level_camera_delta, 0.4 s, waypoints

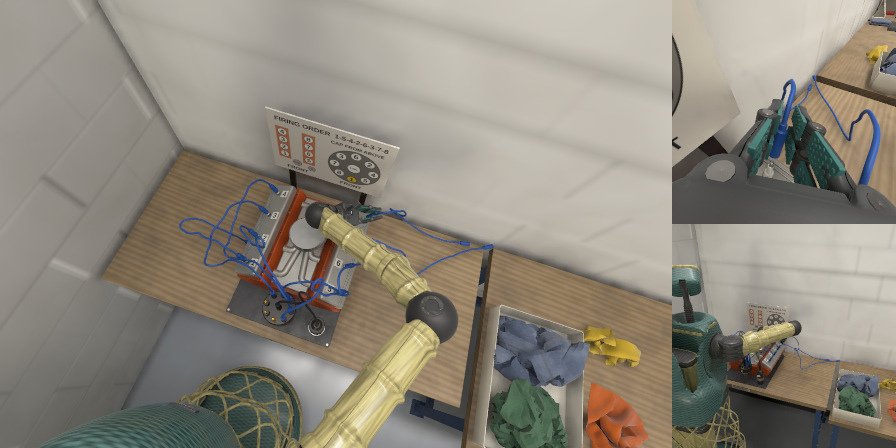R 203 1068 510, 87 43 24, 14 26 -96, 15. Base. Camera 1303, 6 91 40, 100 -6 0

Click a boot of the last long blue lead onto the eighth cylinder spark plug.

R494509500499500500485 B501500500
